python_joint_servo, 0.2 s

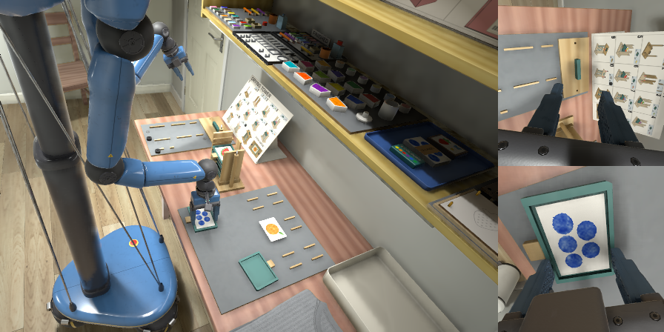R joints -2 -19 99 -7 -80 -82, 300 -236 34, -1 -12 -99, 100 -9 0, 76. L joints 36 -6 132 19 -99 -133, 421 380 308, 53 0 -85, 82 -23 51, 46. Torso joints 840. Base. Camera -29 -920 954, 44 63 -64, 88 -44 17
right.servo_j([-0.030, -0.335, 1.723, -0.122, -1.401, -1.430])
right.gripper.move(0.076)
left.servo_j([0.636, -0.105, 2.310, 0.325, -1.731, -2.313])
left.gripper.move(0.046)
torso.move(0.840)
base.move(0.000, 0.000, 0.000)

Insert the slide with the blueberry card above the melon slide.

right.servo_j([-0.035, -0.413, 1.828, -0.063, -1.420, -1.436])
right.gripper.move(0.036)
left.servo_j([0.638, -0.107, 2.312, 0.327, -1.732, -2.314])
